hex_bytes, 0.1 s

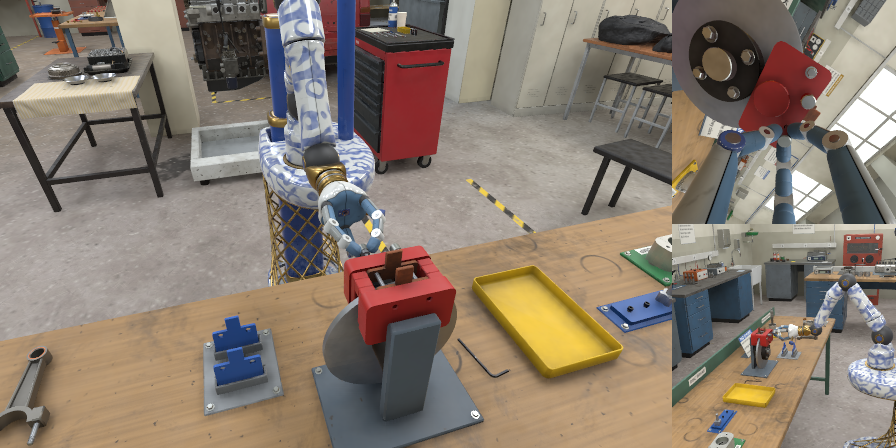R 37 371 472, 28 14 -95, 4 -99 -14, 10, tips 0 -11 146, 11 6 146, -13 7 146. Base. Camera 608, -1 56 83, 100 1 0

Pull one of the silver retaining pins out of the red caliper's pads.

8017EC784800800800E90800800800800800800800800800800800800
